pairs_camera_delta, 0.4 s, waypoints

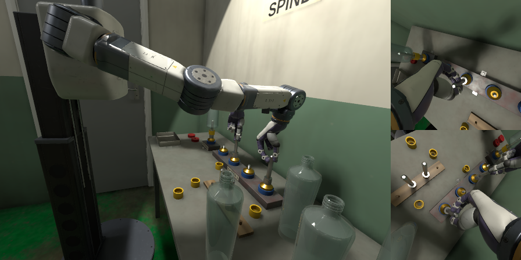R 274 104 637, 18 98 -8, -49 16 86, 12, tips 15 34 124, 24 59 125, 6 62 126, -9 41 57, -22 42 51. L 201 40 844, -15 98 -13, -20 -16 -97, 11, tips 17 -34 124, 24 -58 125, 6 -63 125, -10 -41 57, -21 -41 52. Base. Camera 1166, 4 -95 -30

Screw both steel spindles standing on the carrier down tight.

R: position x=+1 y=+1 z=-1 rotation rx=-2.8 ry=+55.6 rz=+17.3 grip=-12 thumb thumb_x=+2 thumb_y=+15 thumb_z=-5 index index_x=-1 index_y=-7 index_z=-3 middle middle_x=-1 middle_y=-10 middle_z=-4 ring ring_x=-1 ring_y=+3 ring_z=-2 little little_x=+0 little_y=+0 little_z=+0 | L: position x=+0 y=+0 z=+1 rotation rx=-2.8 ry=+55.7 rz=+17.3 grip=-11 thumb thumb_x=-1 thumb_y=-14 thumb_z=-5 index index_x=-1 index_y=+4 index_z=-1 middle middle_x=+0 middle_y=+9 middle_z=-4 ring ring_x=+0 ring_y=-1 ring_z=-1 little little_x=+1 little_y=+0 little_z=+0 | base forward=+0 left=+0 turn_left=+0.0
